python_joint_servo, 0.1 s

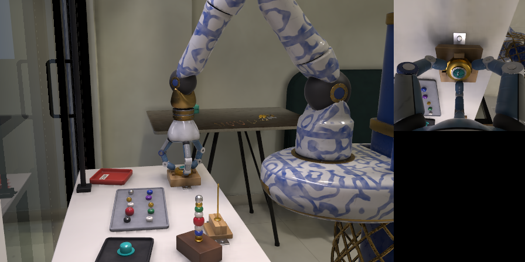R joints -4 30 -28 124 27 31 163, 409 -130 33, 0 0 -100, -89 46 0, 51, tips 0 -33 134, 29 17 134, -29 17 134. Torso joints 509. Base. Camera 550 915 385, -16 -96 -22, -99 17 0
arm.servo_j([-0.068, 0.530, -0.491, 2.167, 0.467, 0.550, 2.843])
arm.gripper.move(0.051)
arm.move_thumb(0.000, -0.033, 0.134)
arm.move_index(0.029, 0.017, 0.134)
arm.move_middle(-0.029, 0.017, 0.134)
torso.move(0.509)
base.move(0.000, 0.000, 0.000)

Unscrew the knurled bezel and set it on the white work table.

arm.servo_j([-0.068, 0.541, -0.492, 2.171, 0.487, 0.538, 2.825])
arm.move_thumb(0.000, -0.034, 0.135)
